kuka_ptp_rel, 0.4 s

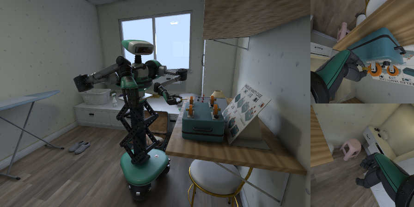R joints 132 98 -106 115 -114 86 -131, 423 -490 1116, 1 1 -100, 82 -57 0, 42, tips 15 18 125, 21 75 125, 4 76 125, -12 76 122, -28 78 109. L joints 87 14 -104 119 11 -91 -45, 464 -60 1028, 98 15 13, -19 48 86, 2, tips 15 -34 124, 16 -57 125, 7 -45 63, -10 -43 56, -22 -42 51. Torso joints 288. Base. Camera 926 -1003 1336, -56 77 -30, 81 58 -4

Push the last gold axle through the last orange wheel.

R: GRIP(42.1)
L: PTP_REL {A1 0.15, A2 0.47, A3 0.02, A4 -0.91, A5 -0.04, A6 1.85, A7 -0.51}
L: GRIP(0.0)
